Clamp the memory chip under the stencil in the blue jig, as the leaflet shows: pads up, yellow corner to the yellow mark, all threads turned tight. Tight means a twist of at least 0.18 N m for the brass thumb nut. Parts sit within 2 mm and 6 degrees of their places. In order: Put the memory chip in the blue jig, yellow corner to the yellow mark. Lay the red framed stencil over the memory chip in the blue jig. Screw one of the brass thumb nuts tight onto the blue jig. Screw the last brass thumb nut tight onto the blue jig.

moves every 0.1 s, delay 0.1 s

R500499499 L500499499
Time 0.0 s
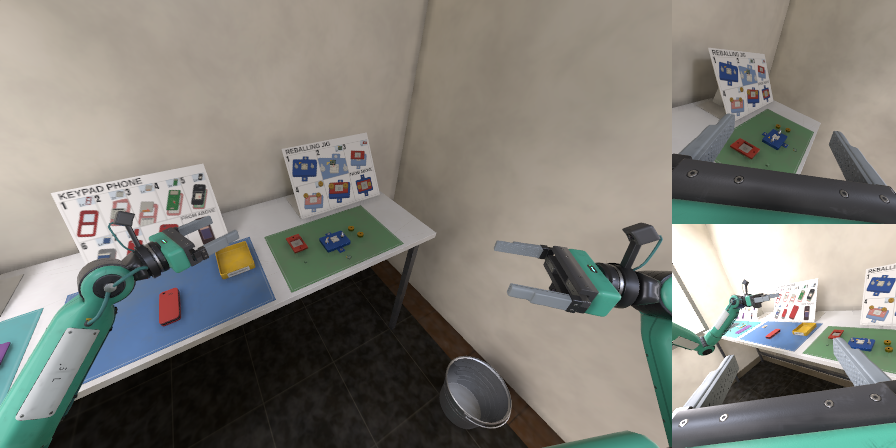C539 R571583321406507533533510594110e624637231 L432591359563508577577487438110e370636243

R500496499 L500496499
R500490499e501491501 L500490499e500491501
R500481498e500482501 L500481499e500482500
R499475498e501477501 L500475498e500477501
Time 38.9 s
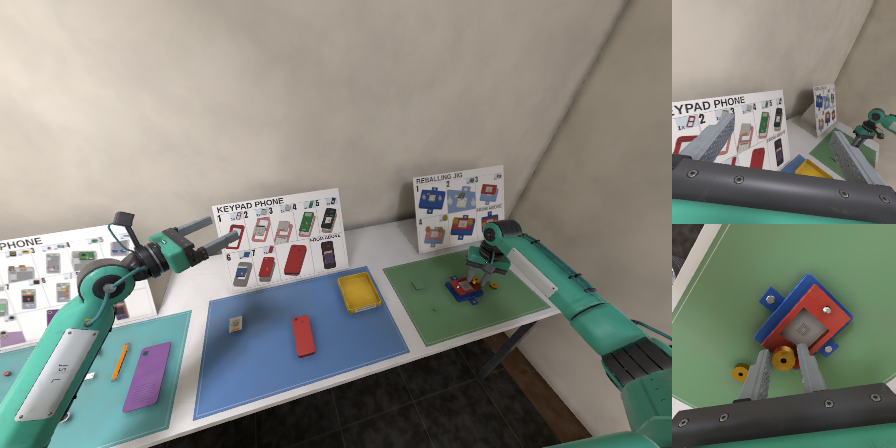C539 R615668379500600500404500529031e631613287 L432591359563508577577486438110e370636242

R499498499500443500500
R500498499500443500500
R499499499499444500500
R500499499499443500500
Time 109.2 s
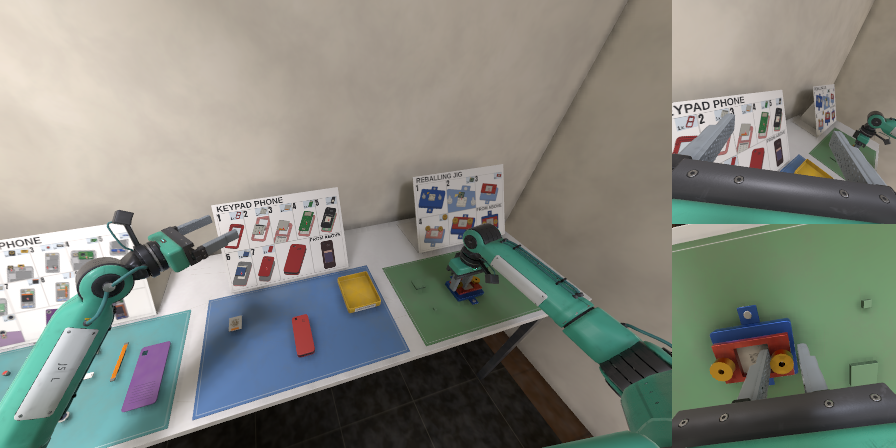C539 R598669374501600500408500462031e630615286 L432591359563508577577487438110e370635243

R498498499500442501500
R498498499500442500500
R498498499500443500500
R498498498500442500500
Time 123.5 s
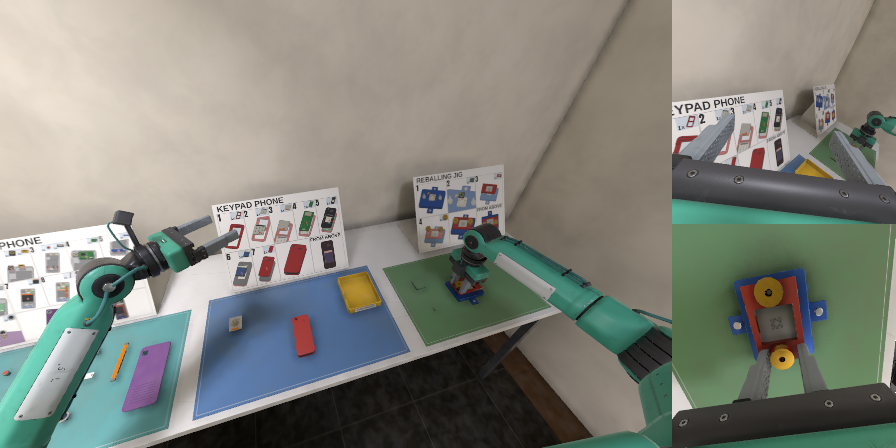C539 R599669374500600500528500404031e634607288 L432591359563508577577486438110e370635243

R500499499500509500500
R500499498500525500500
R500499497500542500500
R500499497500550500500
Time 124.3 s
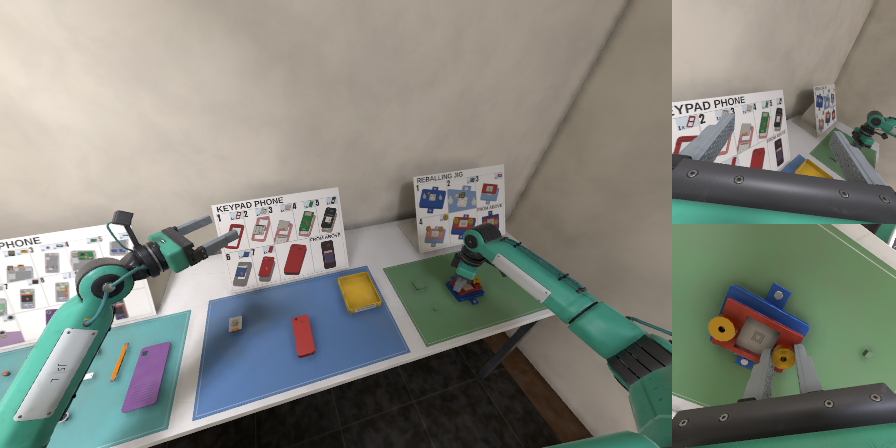C539 R599669374500600500434500425024e632611286 L432591359563508577577486438110e370635242

R499499495500552500500
R499500495500552500500e493510500
R498500496499552500500
R498500496499552500500
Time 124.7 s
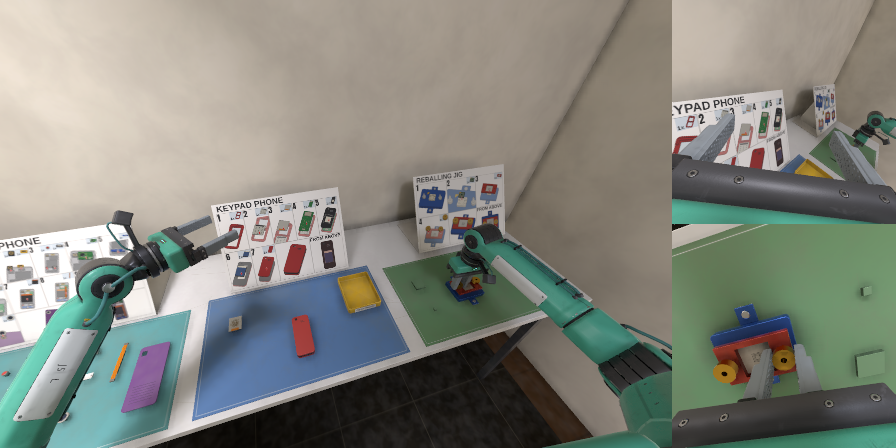C539 R599669374500600501400500490024e630615285 L432591359563508577577486438110e370635242

R498500496499550500500
R498500496500544500500
R498500496500539500500
R498500496499536501500
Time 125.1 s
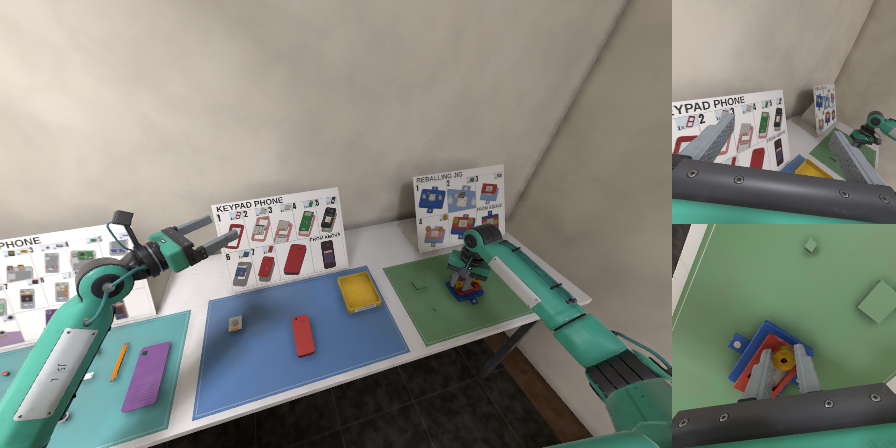C539 R599669374501600501416500555024e626620285 L432591359563508577577486438110e370635242

R498500496499535501500
R498500496500534500500
R498500496500534500500
R498500496500535500500
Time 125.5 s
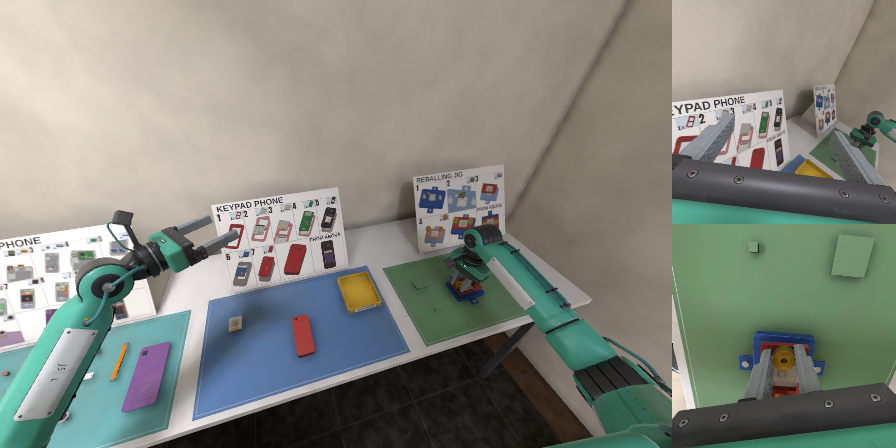C539 R599669374500600501454500589024e622625284 L432591359563508577577486438110e370635242

R498500496499535500500
R497500496499534500500
R497500496500533500500
R498500496500525500500e491506500
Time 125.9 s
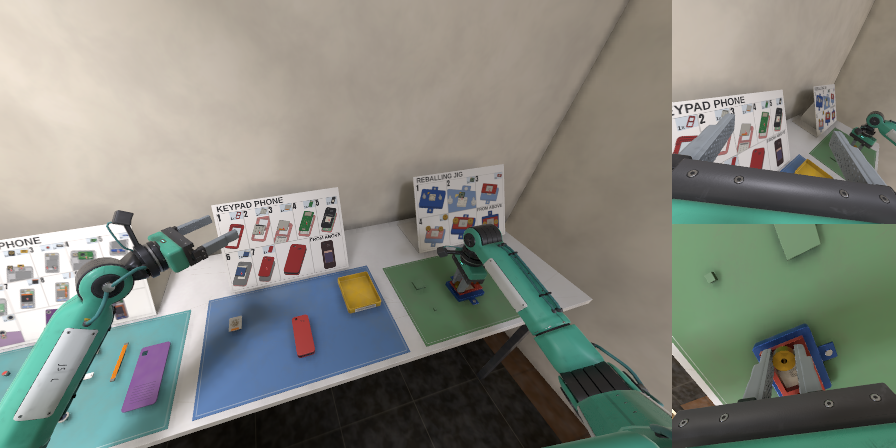C539 R599669374501600500501500600024e618629284 L432591359563508577577486438110e370635242

R498500496499518501500e494504501
R500498498500493500500e500499503
hold
hold
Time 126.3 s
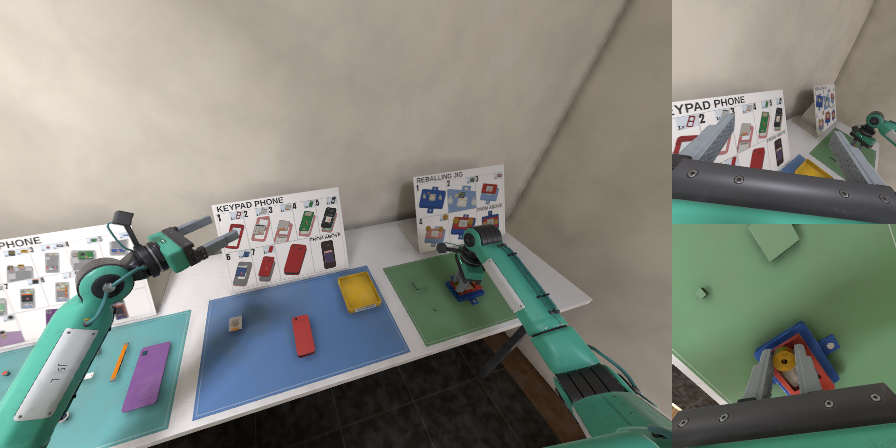C539 R599669374501600501509499600024e616631284 L432591359563508577577486438110e370635242

R499498498500499500500
hold
R499498498500504500500
R499498498500512500500
R499498498500518500500
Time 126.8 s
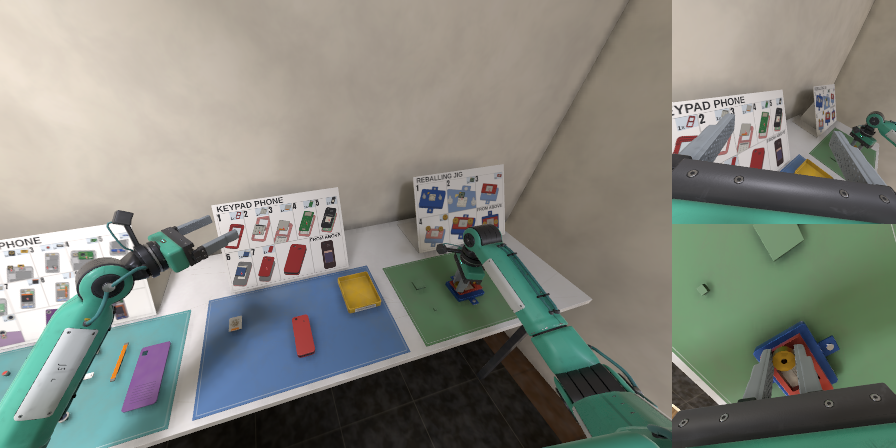C539 R599669374501600501512499599024e616631284 L432591359563508577577486438110e370635242

R500498498500521500500
R500498498500522500500
R500499497500522500500
R500499497500521500500
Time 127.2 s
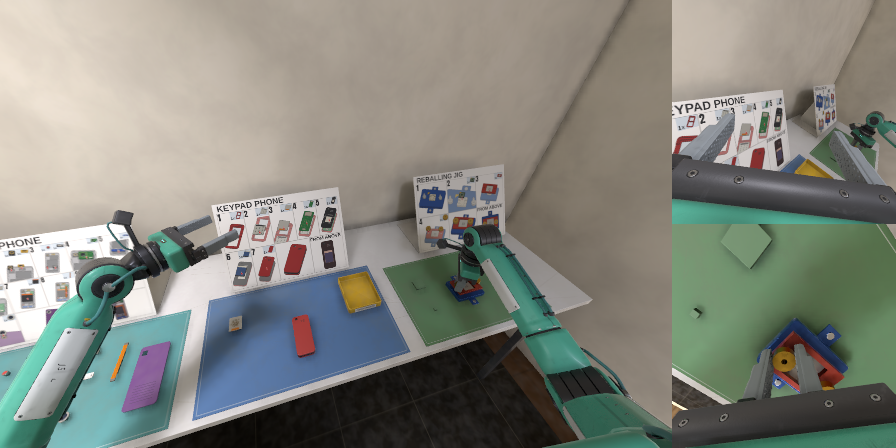C539 R599669374500600501539499592024e613633284 L432591359563508577577486438110e370635242

R500499497500521500500
R500499497500521500500
R500499497500521500500
R499499497500517500500
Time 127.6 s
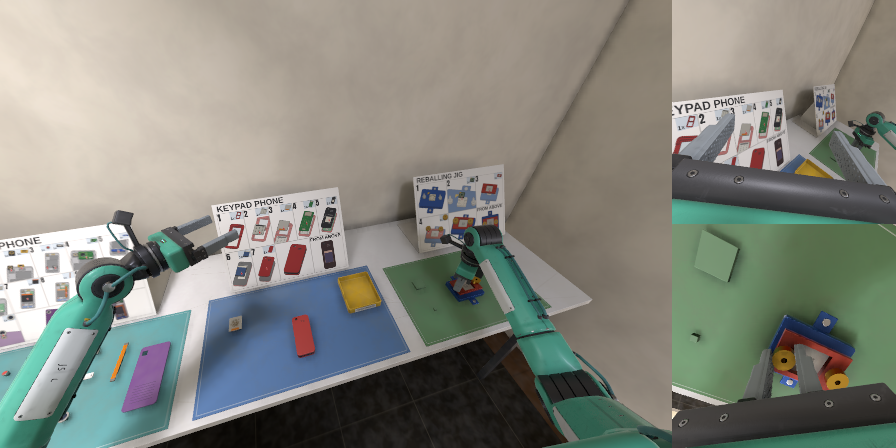C539 R599669374500600501564499577024e609636284 L432591359563508577577486438110e370635242

hold
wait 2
R500499499500500500500
hold
hold
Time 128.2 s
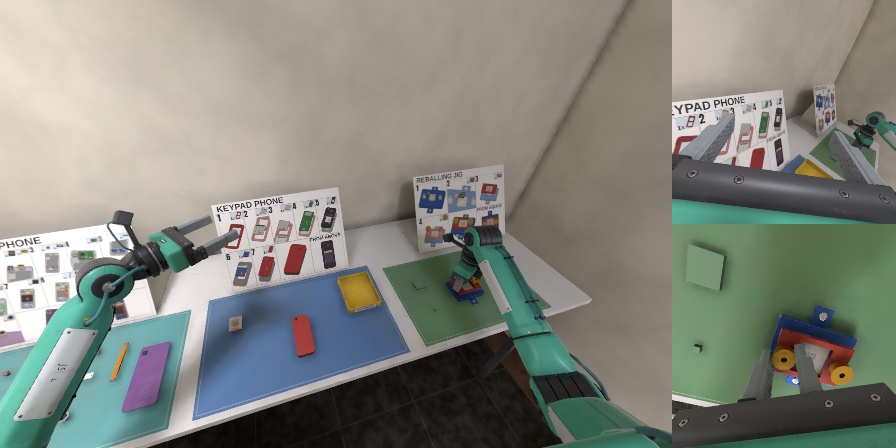C539 R600669374501600501572499569024e607637284 L432591359563508577577486438110e370635242

hold
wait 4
R500499499500500500540
R500499499500500500540
R500499499500500500540
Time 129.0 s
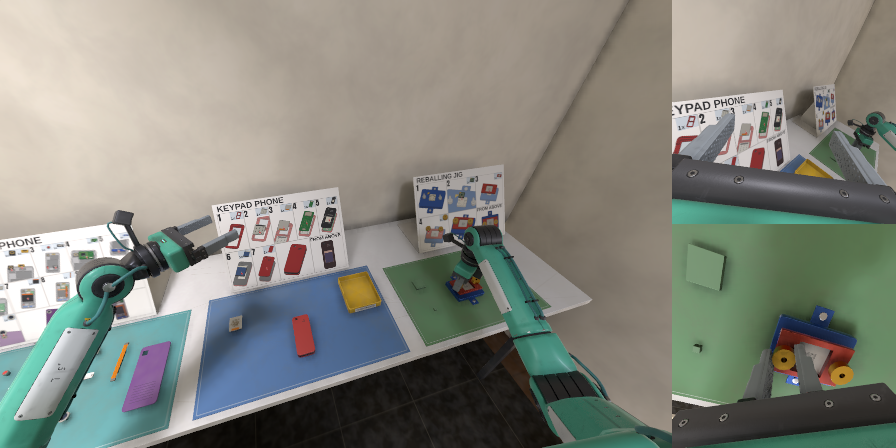C539 R600669375500600501572499569033e607637284 L432591359563508577577486438110e370635243

R500499499500500500521
hold
hold
R500497499
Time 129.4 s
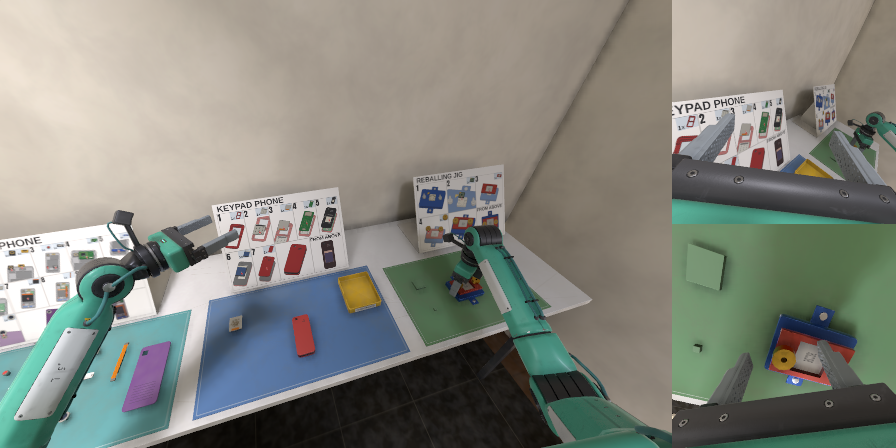C539 R600669375500600501572499569075e607637284 L432591359563508577577486438110e370635243

R499492499500501500500
R499485498
R500472498501500500500
R504461498503498502500
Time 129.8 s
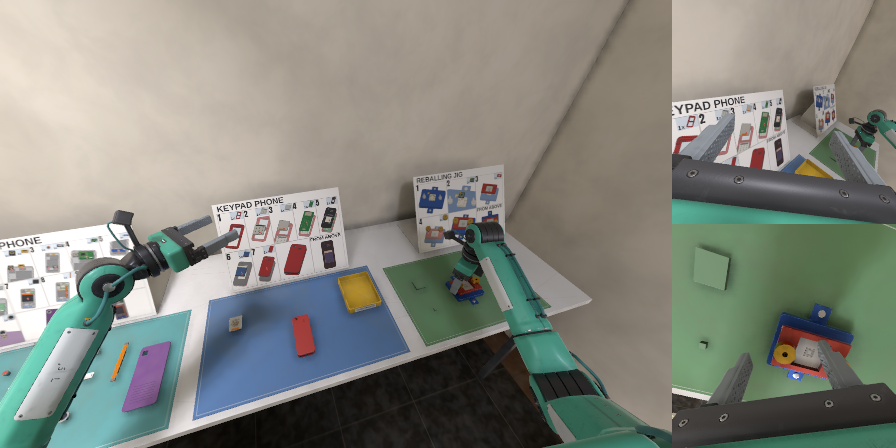C539 R599664374500600501572499569075e607637285 L432591359563508577577486438110e370635243

R512455496507495508500e523486496
R519455494512492514500e541480482
R524466492517493519500e547481466
R526476491520495524500e535491458
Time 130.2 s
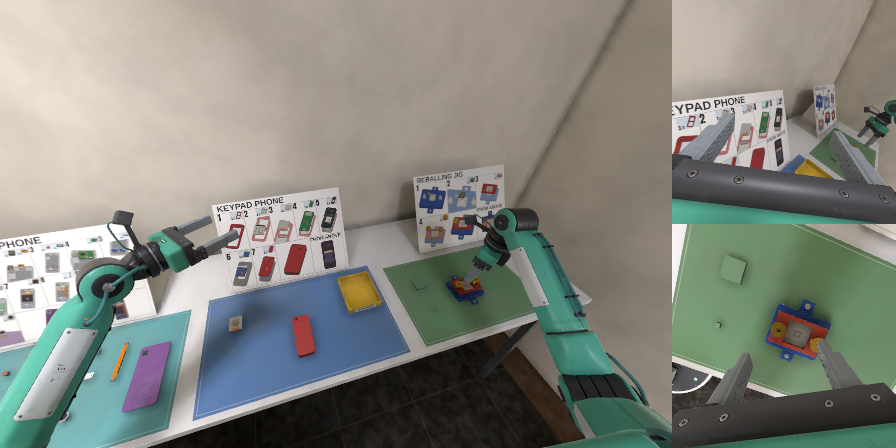C539 R605647373487598514567499575075e617632282 L432591359563508577577486438110e370635242

R526485491521496526500e514507459
R525489492521498525500
R523492493518499523500
R520494494516499520500
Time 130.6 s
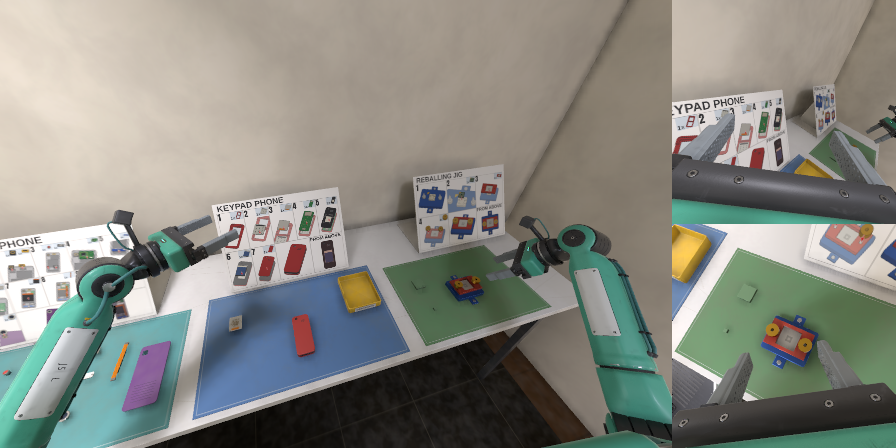C539 R616640370453579539563499577075e624633266 L432591359563508577577486438110e370635243

R515496495512499515500
R510497495508500511500
R504497497504500505500
hold
